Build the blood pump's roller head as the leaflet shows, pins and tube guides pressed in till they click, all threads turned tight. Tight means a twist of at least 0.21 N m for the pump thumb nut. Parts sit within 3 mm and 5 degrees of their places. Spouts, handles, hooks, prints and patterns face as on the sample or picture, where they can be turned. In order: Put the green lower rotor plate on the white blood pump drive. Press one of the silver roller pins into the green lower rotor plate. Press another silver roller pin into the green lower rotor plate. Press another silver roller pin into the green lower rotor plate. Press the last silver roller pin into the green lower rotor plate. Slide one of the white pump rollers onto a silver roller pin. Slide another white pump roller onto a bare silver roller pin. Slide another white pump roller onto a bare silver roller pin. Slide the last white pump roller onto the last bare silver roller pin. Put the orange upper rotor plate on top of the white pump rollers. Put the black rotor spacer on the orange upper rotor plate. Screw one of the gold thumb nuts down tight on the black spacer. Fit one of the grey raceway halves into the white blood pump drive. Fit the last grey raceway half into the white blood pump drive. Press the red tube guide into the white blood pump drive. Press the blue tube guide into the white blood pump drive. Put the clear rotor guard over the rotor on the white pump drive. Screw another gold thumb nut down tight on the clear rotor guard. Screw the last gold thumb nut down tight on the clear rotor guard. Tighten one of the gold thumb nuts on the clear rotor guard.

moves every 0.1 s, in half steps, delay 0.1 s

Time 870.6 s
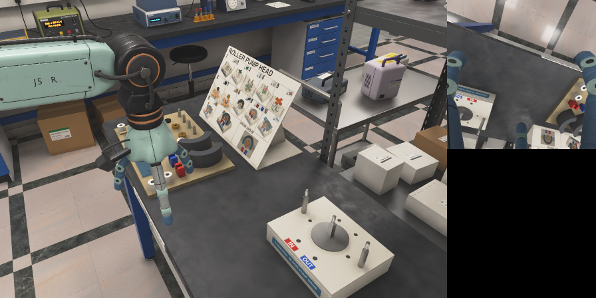C536 R468610371500600500465500594142t500418647i571541647m429541647e393549327

hold
R500496500
R500486500e500486500
R500472500e500470500
R500460500e500460500
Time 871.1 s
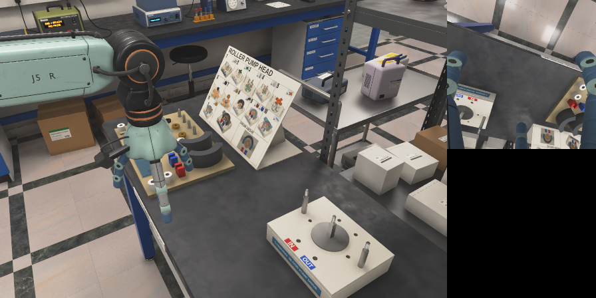C536 R468606371500600500465500594142t500418647i571541647m429541647e393546327

R500450500e500460500
R501448501e500460500
R501450501e500458500
R500458500500500500500e500458500
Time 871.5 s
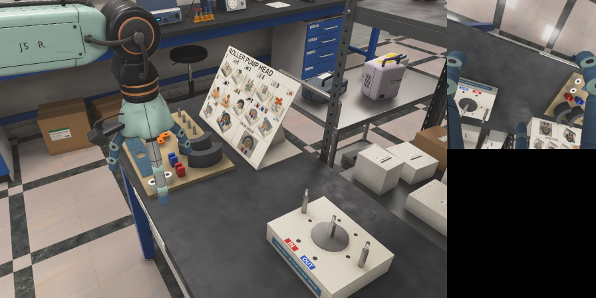C536 R468595371500600500465500594142t500418647i571541647m429541647e393537328

R501460499e500458500
R501458499e500456500
R500456500e500454500
R501456501e500452500
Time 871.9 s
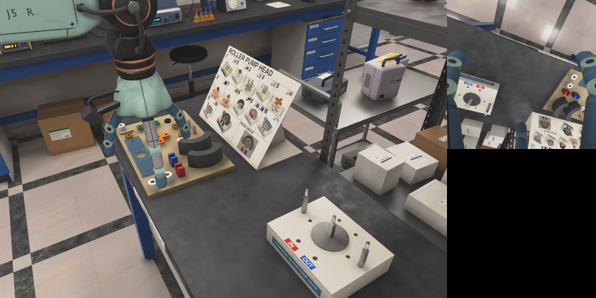C536 R468585370500600500465500594142t500418647i571541647m429541647e393527327

R501460501e500452500
R500460500e499450499
R500462500e499448499
R500474500e500448500
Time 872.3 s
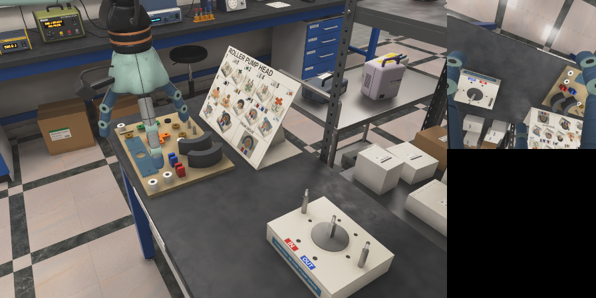C536 R468576371500600500465500594142t500418647i571541647m429541647e393516328

R500490500e500464500
hold
R496504499
R494496497
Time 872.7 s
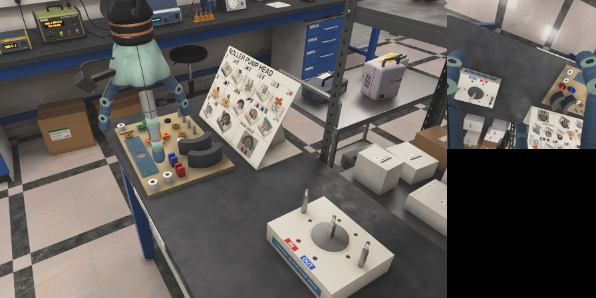C536 R468576371500600500465500594142t500418647i571541647m429541647e393511328

hold
hold
B502501502
B509504508
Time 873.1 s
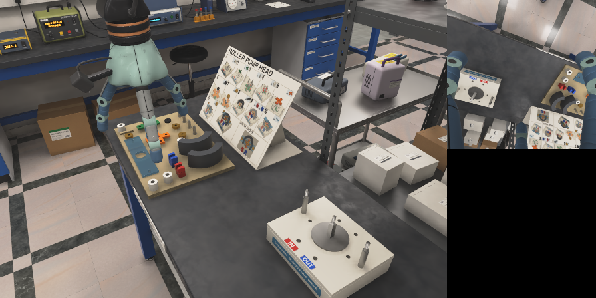C536 R468575371500600500465500594142t500418647i571541647m429541647e393511328

B519509518
B529515527
B537521536
B544525543
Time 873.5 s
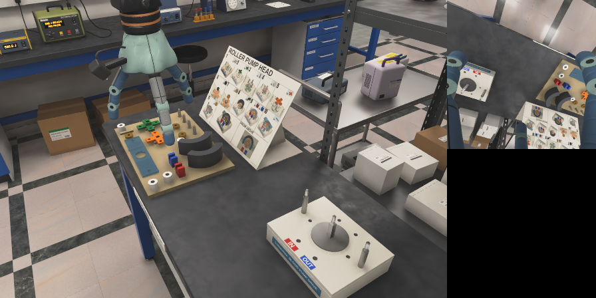C536 R472575388500600501458500591142t500418647i571541647m429541647e400511339

B551528549
B554530553
B556531555
B557531555
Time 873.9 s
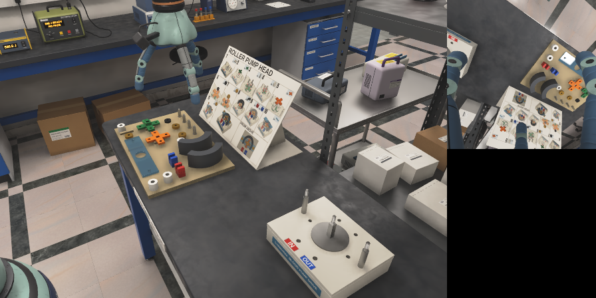C536 R476575425500600500444500583142t500418647i571541647m429541647e412511365

B555531554
B552529551
B546526546
B538521538
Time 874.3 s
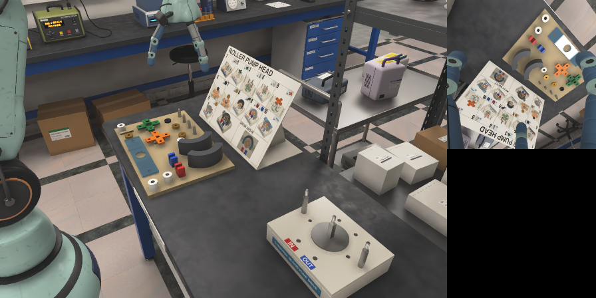C536 R473576462500600500432500573142t500418647i571541647m429541647e420511392

B530516529
B522511521
B511506511
hold
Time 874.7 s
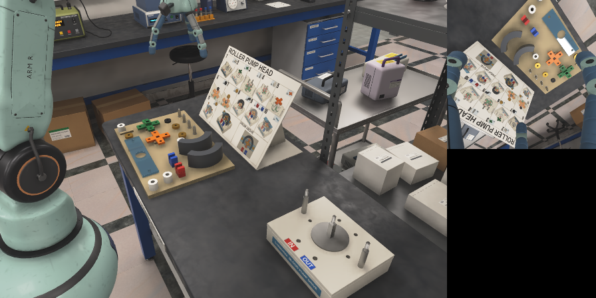C536 R471576477500600500427500569142t500418647i571541647m429541647e422511404

hold
hold
hold
hold
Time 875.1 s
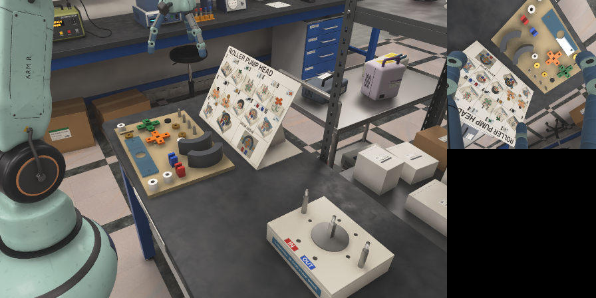C536 R470575476500600501427500569142t500418647i571541647m429541647e422511404

hold
hold
R486512515500504500500t500505500i495497500m505497500
R469528534500508500500t500512500i490494500m510494500
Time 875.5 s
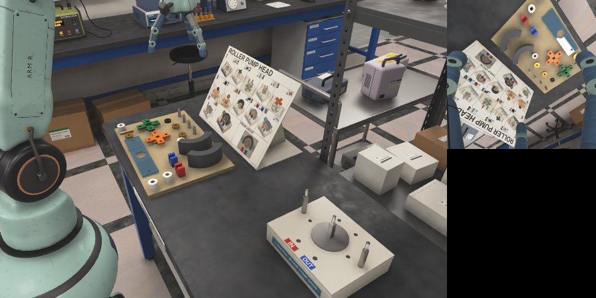C536 R469576477500600501428500569142t500419647i570540647m430540647e422512404

R455544551500516500500i490494500m510494500
R446550559500524500500t500509499i491495499m509495499
R439556566500526500500t500506500i491495500m509495500
R437556567501526501500t500506500i490495500m510495500
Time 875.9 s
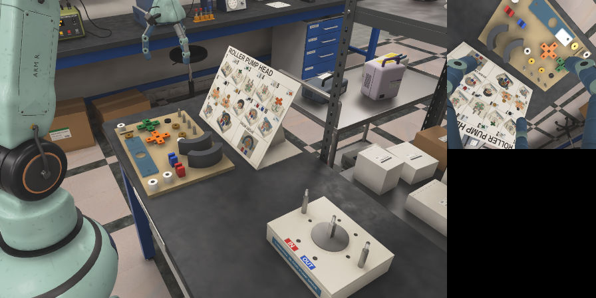C536 R458587489501600500440501580116t500433647i557533647m443533647e421514412

R439558569501528501500t500506500i490494500m510494500
R442560566501528501500t500507500i496498500m504498500
R440564565503528500500t500508500i496498500m504498500
R443566562501526499500t500508500i497498500m503498500
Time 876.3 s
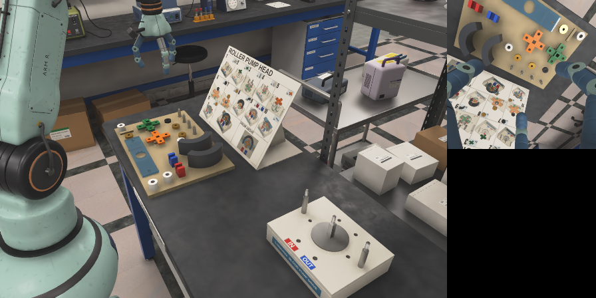C536 R445600504500600500458500591099t500441647i549528647m451528647e420519423

R444572560500526500500t500500501i494496500m506496500
R450574557501528501500t500513499i477487496m523487496
R452580551501528501500t500502500i499500500m501500500
R456584547501526501500i501501500m499501500
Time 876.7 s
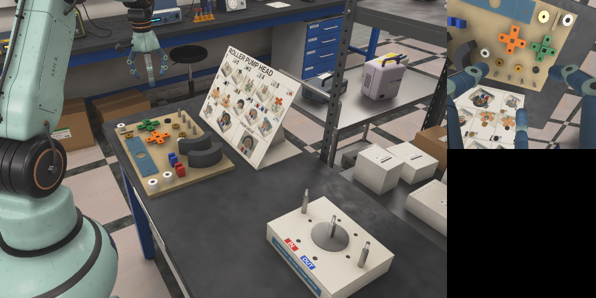C536 R433617517500600499478501598070t500451647i535520645m465520645e418528436

R461592543501526501500t500496500i511506501m489506501
R467596535503526500500
R474600528503526500500i504502500m496502500
R481598521500520500500
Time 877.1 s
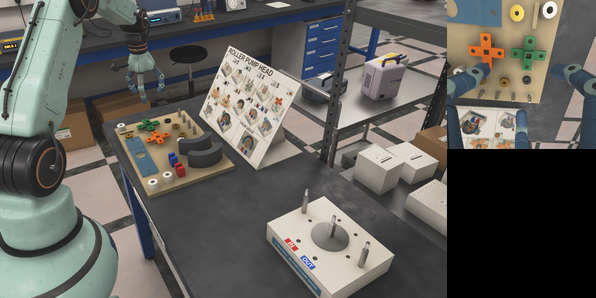C536 R426638525500600500498500600088t500447647i545526646m455526646e416539447

R489584512500510500500
R496568504
R500538500
hold
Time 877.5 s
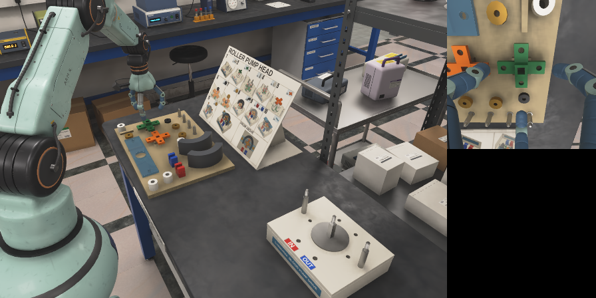C536 R424653527500600500503500600089t500447647i545526647m455526646e416546453

hold
hold
R500516500
R499532499500502500500
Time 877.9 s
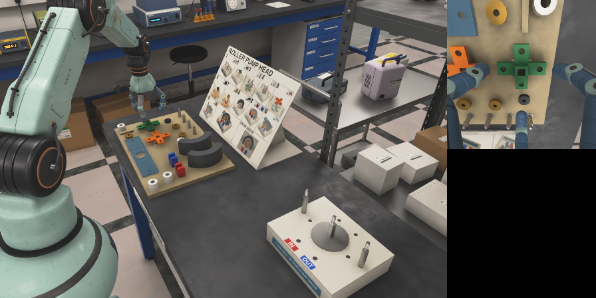C536 R424654527500600500503500600089t500447647i545526646m455526646e416546453

R499542499
R497542500t500505500i496497500m504497500
R499540499
R499532499t500505500i496497500m504497500
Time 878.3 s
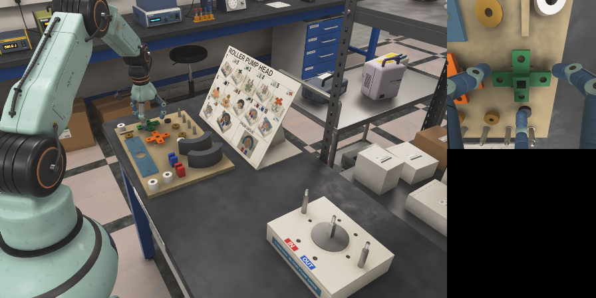C536 R424663527500600500504500600083t500450647i543525647m457525646e416551456

R499518499t500505500i496498500m504498500
R500504500t500505500i495498500m505498500
Rt500505500
R500500500t500505500i496498500m500501500
Rt500499500i495498500
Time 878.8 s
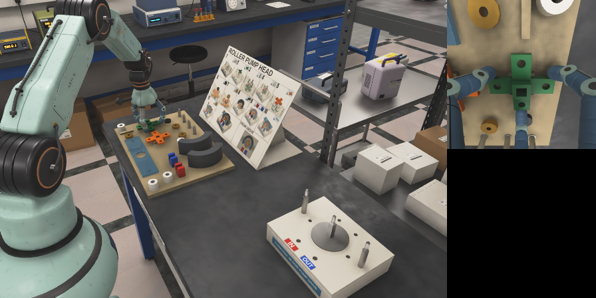C536 R424665527500600500504500600074t500457647i539522647m459524647e416552457

Rt500499500
Ri495498500
Ri495498500
Ri495498500m500499500
Rt500506499i493496498m508495499
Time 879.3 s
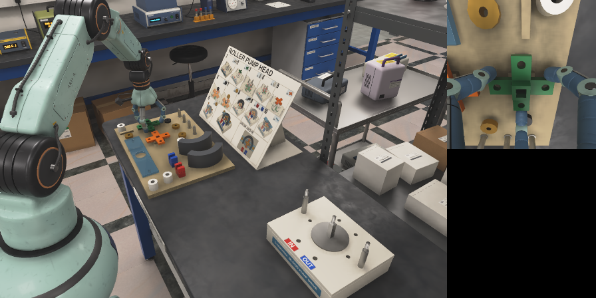C536 R424665527500600500504500600073t500455647i535520647m458524647e416552457

Rt500513497i485492495m517491497
Rt500518495i479488492m524487494
R500496500t500515496i480491493
R504476496t500513497i479493494m527486493
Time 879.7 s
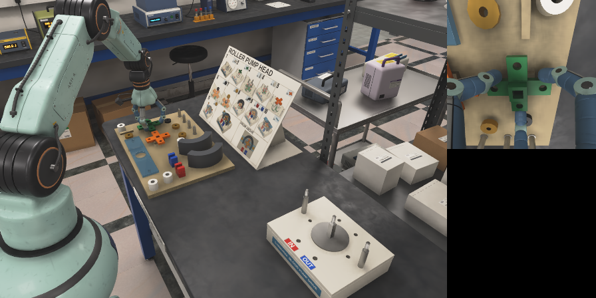C536 R424665527500600500504500600060t500465645i529511644m459523646e416552457

R511454488i482498496
R533448465i482500496m525485494
R554452441m525484493
R568458427i481501495
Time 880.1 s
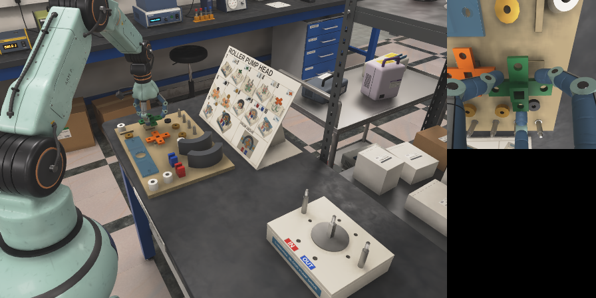C536 R430655519500600500503500600059t500466645i528512645m459523647e419542450

R573468421
R575476419
R575480419i482501495
R573484421
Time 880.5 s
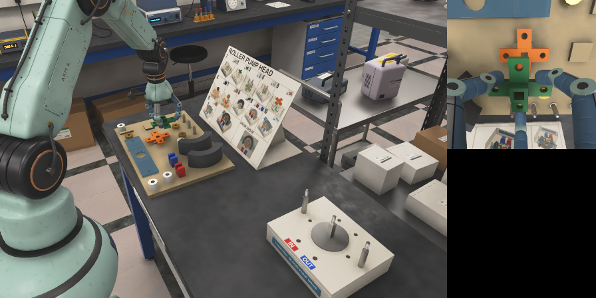C536 R447649502500600501503499600059t500466645i527513645m458523647e426532438

R576486421500498500500i482502495
R575486422
R573484421t500511497i484493494m528486493
R573484421
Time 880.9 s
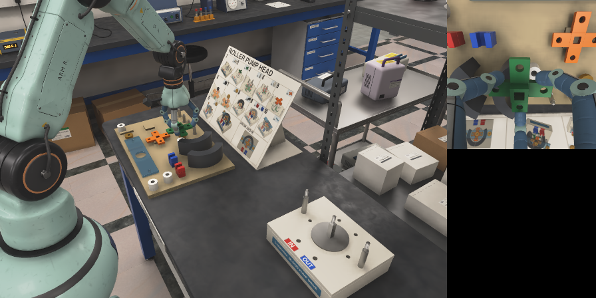C536 R463646484500600501502499600059t500467645i527513645m457523647e432525427

R575484419
R573486421i484497494m526484493
R576486418
R576486421i483500495m525483493
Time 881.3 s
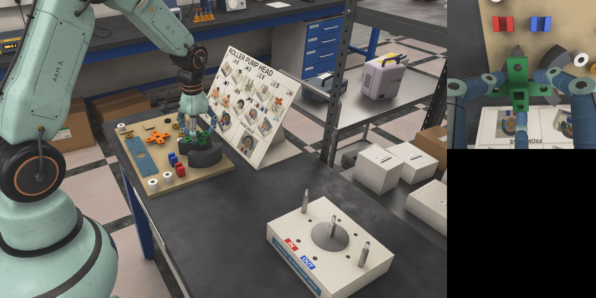C536 R480643466500600501502499600057t500467645i527509644m458524647e437522417

R575486419
R575486419497498500500
R576484418
R576486421
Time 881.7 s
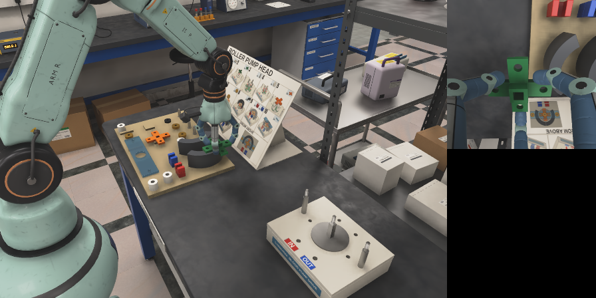C536 R496639448499600501502499600057t500467645i526510644m458523647e443521409

R575486422
R576486418i484501495
R575486419
R573486421
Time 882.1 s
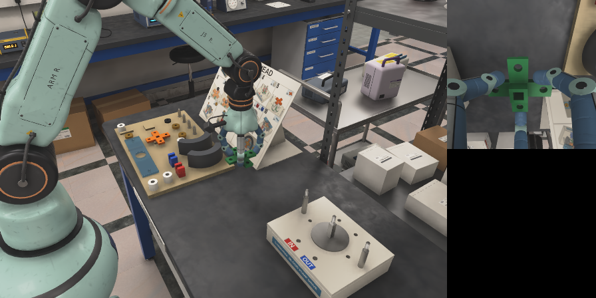C536 R513636430499600501501499600057t500467645i526510644m458523647e449522403

R574486424499498499500
R573486421
R575486419i483502495m526483493
R576486418
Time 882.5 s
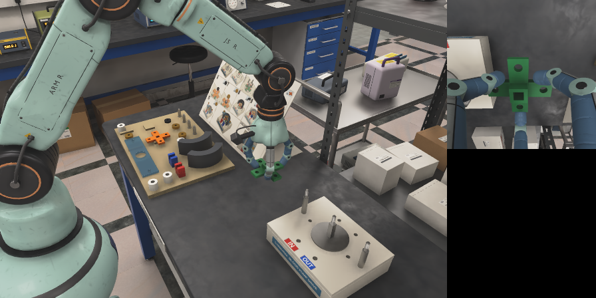C536 R529633413499600500501500600057t500467645i526511644m457523647e457526396

R575486419
R575486419i486495495m528486493
R576488421
R574494424
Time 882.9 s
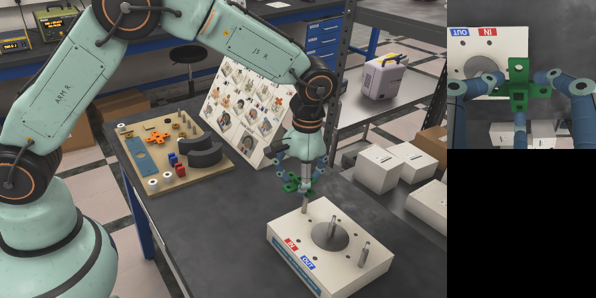C536 R546630395499600500501500600056t500467645i526510644m458523647e467533389

R568500427
R556510440i484499495m526484493
R537518460
R518514481
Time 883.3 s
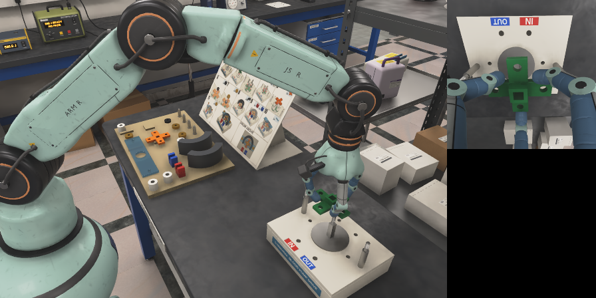C536 R558632382499600500500500600056t500467645i526509644m458523647e476542383

hold
hold
Ri484500495m525483493
R501502501500500497500
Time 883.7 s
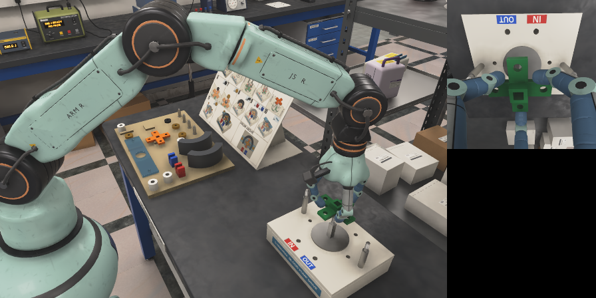C536 R558632381500600500501500600056t500467645i526509644m458523647e476542383

R503508508500502492500
R503514514500504489500
R502516510500504492500
R502516504
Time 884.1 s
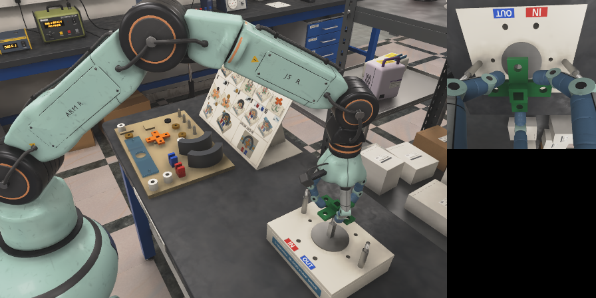C536 R559635383506600500503500600056t500467645i526510644m457523647e475540384

R501518501
R500520500
R500522500i484500495m525483493
R500524500
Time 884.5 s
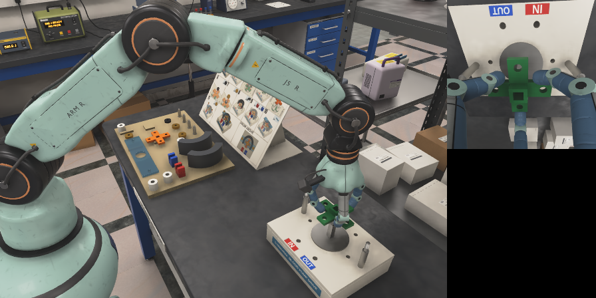C536 R560639383506600500503500600056t500467645i526510644m457522647e476542384

R500524500
R500518500
R500510500
hold
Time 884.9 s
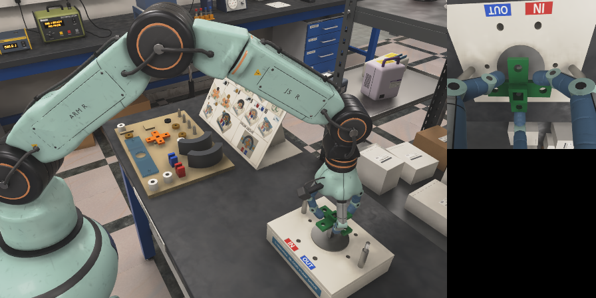C536 R560643383506600500503500600056t500467645i525510644m457522647e477543384

hold
hold
R500500500500498500500
R497504500500494500500
R497508500500494500500
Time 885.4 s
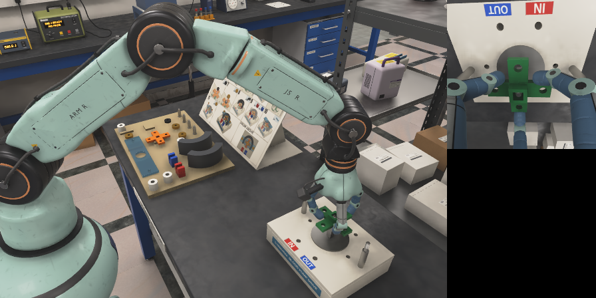C536 R559644383506600500501500600056t500467645i525510644m456522647e477543384

R500510500
R500512500
R500512500i484501495m527484493
R500512500
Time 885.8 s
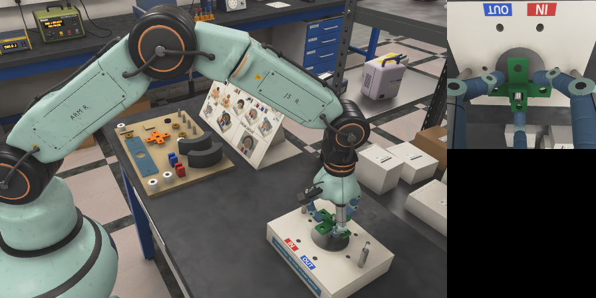C536 R559646383506600500500500600056t500467645i525510644m456522647e478544384

R500510500
R500510500
R500512500
R500512500
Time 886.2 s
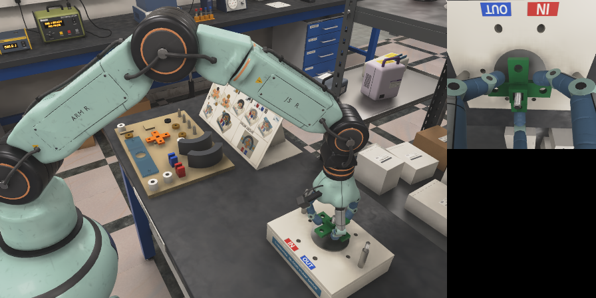C536 R559649383506600500500500600056t500467645i525511644m456522647e479545384

R499512501
R500510500i486496495m528487493
R500510500
R500512500
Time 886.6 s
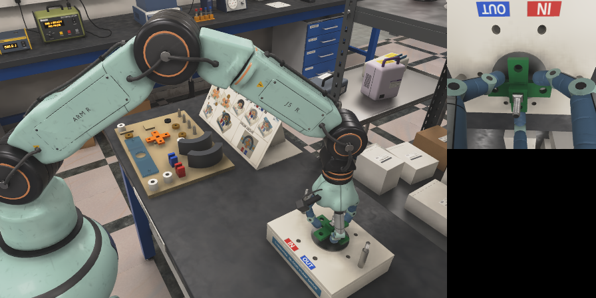C536 R559651383506600500500500600056t500468645i526509644m458523647e480546384

R500512500
R500512500i485499495m526484493
R500510500
R500510500
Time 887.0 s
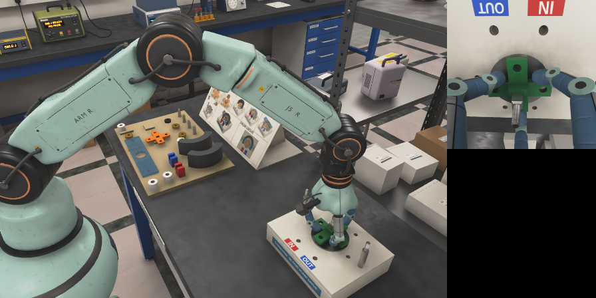C536 R559654383506600500500500600056t500468645i526509644m458523647e480548384

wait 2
R500500500t500508497i488497496m524485494
Rt500504499i494500499m511493499
Rt500499500i501500500m499500500
Rt500498500i502502500m498501500
Rt500496500i504503500m497502500
Rt500485501i517512502m491506500
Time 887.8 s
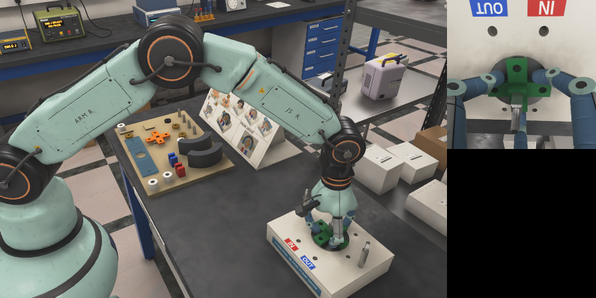C536 R559654383506600500500500600060t500466645i527509644m455524647e481548384

Rt500483501i520516502m491507499
Rt500488501i521518502m496504500
Rt500496501i517516501m503499500
Ri503505500m507496500
